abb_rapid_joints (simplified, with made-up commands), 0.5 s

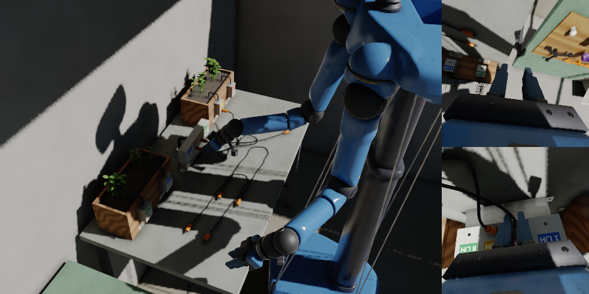R joints -10 6 76 -22 -48 35, 593 -184 76, 61 -17 -77, 26 96 -1, 12. L joints 54 -9 107 40 -77 -64, 409 439 169, 70 -10 -71, 14 99 0, 30. Torso joints 816. Base. Camera 358 1228 1350, 9 -75 -66, -99 -12 1
T_ROB_R: MoveAbsJ [-10.2,6.3,76.3,-21.8,-48.2,34.9], v10, fine, tool0;
T_ROB_R: g_MoveTo 12.2;
T_ROB_L: MoveAbsJ [54.1,-8.8,107.3,39.7,-77.1,-63.7], v10, fine, tool0;
T_ROB_L: g_MoveTo 30.0;
Set_torso [816.4];
Set_base [0.0,0.0,0.0];

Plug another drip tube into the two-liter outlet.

T_ROB_R: MoveAbsJ [-10.9,4.9,78.7,-21.9,-49.4,35.8], v20, fine, tool0;
T_ROB_R: g_MoveTo 11.5;
T_ROB_L: MoveAbsJ [54.4,-8.9,107.4,39.9,-77.3,-63.9], v20, fine, tool0;
Set_base [2.0,-0.7,0.0];
